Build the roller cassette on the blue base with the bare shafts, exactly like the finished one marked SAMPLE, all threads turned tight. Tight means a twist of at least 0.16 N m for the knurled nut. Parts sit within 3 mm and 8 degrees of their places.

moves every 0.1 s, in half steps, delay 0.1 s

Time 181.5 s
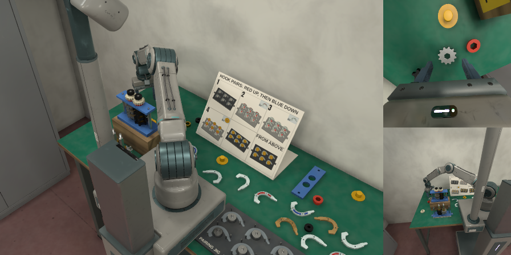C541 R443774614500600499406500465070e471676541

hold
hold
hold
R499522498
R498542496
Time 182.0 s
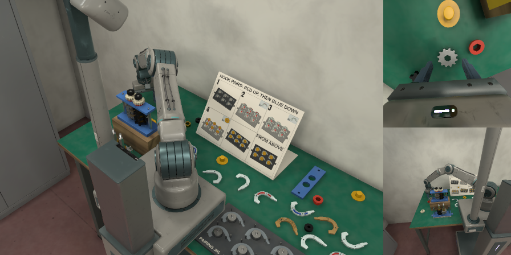C541 R443778614500600500407500464070e471677542

R498552496
R498540501
R500524500
hold
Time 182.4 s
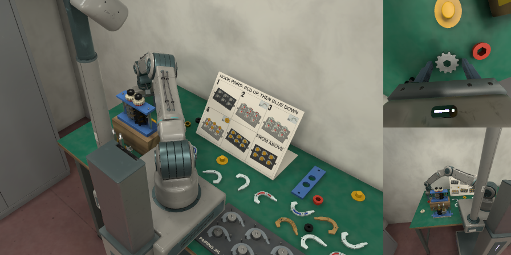C541 R443786614500600500407500465070e470683543

hold
R499500498500500500460
R499500498500500500460
R500502500500500500460
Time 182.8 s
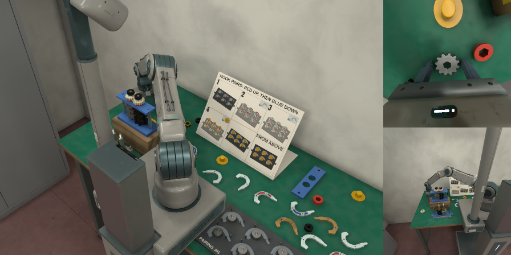C541 R443787614500600500407500464056e470683543

R500502500500500500490
R500502500500500500490
R500502500500500500490
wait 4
R500478500
R499450498
R493412492
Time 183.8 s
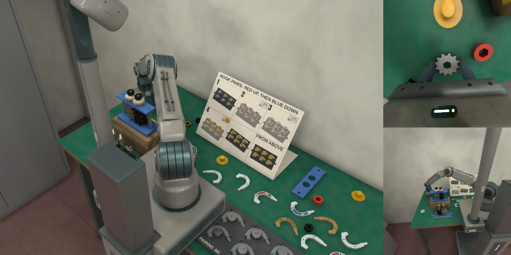C541 R443787614500600500407500464056e470683543

R484392479
R464390460
R446404438
R428420423500502500500e480418452
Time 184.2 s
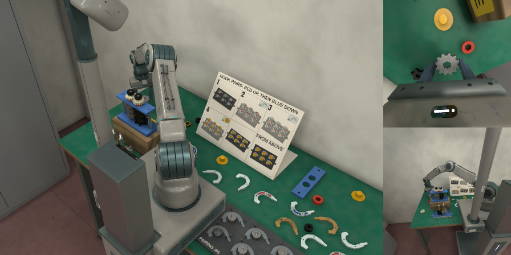C541 R438766609500600500406500465056e469664536

R422428415
R420434412
R420434412
R419434410498502501500
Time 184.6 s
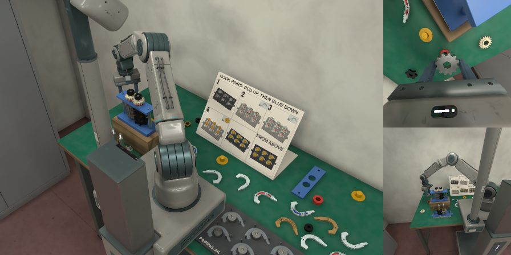C541 R422751592500600501406500466056e464649525

R421434409
R426436406
R434442400500502500500
R456454387
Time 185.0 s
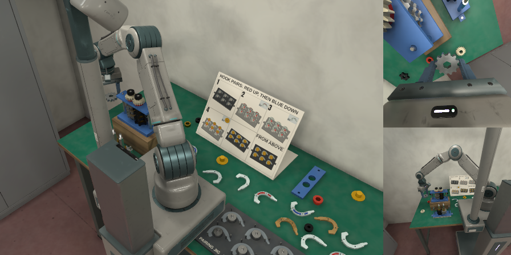C541 R407739574500600500406500466056e459639513

R485468376500504500500
R523488376
R551508381
R577524394497502499500
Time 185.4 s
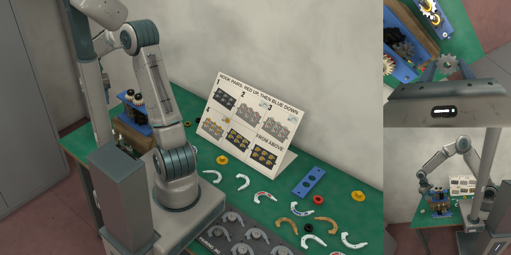C541 R404734553500600501405500468056e460630501

R587534405
R585536417
R575536429
R551532452
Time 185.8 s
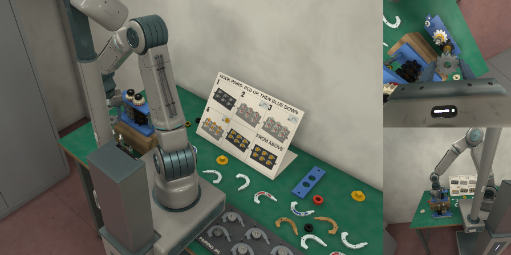C541 R420740533500600500405500469056e468621489

R529530473
R509518491
hold
R500498500
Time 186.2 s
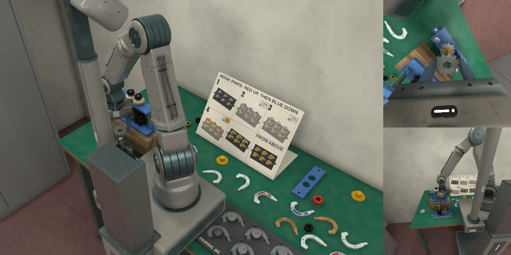C541 R427746526500600500405500469056e469620487

hold
hold
R498512501500502500500
R497526499
